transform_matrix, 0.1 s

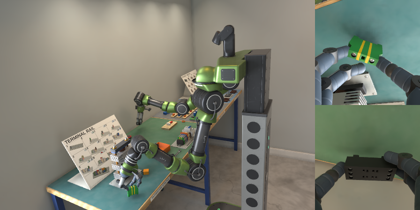R 797 -153 83, 16 5 -99, -38 92 -2, 60, tips 0 -39 145, 12 32 146, -12 45 147. L 382 543 59, 14 -9 -99, 37 93 -3, 23, tips 0 20 143, 12 -32 147, -12 -10 141. Base. Camera -286 1274 779, 51 -81 -31, -86 -50 -10
right matrix: -0.909 -0.384 0.164 0.797 -0.382 0.923 0.045 -0.153 -0.169 -0.022 -0.985 0.083; gripper: 0.060; thumb: 0.000 -0.039 0.145; index: 0.012 0.032 0.146; middle: -0.012 0.045 0.147
left matrix: -0.917 0.371 0.144 0.382 0.361 0.928 -0.094 0.543 -0.168 -0.035 -0.985 0.059; gripper: 0.023; thumb: 0.000 0.020 0.143; index: 0.012 -0.032 0.147; middle: -0.012 -0.010 0.141
base: 0.000 0.000 0.000

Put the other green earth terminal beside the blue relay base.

right matrix: -0.909 -0.384 0.165 0.797 -0.382 0.923 0.045 -0.154 -0.170 -0.022 -0.985 0.084; gripper: 0.047; thumb: 0.000 -0.036 0.145; index: 0.012 0.036 0.146; middle: -0.012 0.037 0.146
left matrix: -0.917 0.371 0.143 0.382 0.361 0.928 -0.095 0.543 -0.168 -0.035 -0.985 0.071; gripper: 0.011; thumb: 0.000 0.015 0.143; index: 0.012 -0.014 0.143; middle: -0.012 -0.016 0.144
